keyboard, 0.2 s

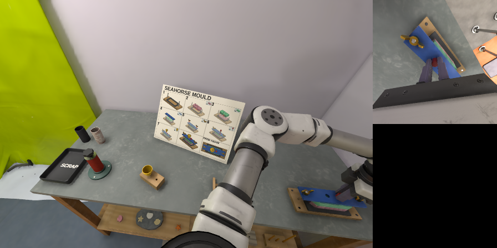R 550 537 232, -1 100 2, -56 1 -83, 14. Base. Camera 620, 0 66 76, 100 0 0

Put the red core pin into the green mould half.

> z16
